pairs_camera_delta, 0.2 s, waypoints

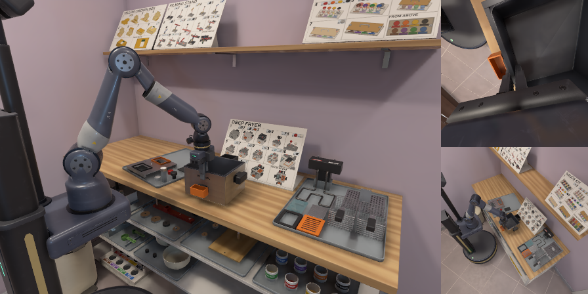R -68 120 1074, 4 95 32, 51 -29 81, 7. Base. Camera 563, 0 -95 -31

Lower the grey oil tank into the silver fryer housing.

position x=+0 y=-1 z=+0 rotation rx=-0.2 ry=+0.0 rz=+0.1 grip=+6 | base forward=+0 left=-1 turn_left=+0.0
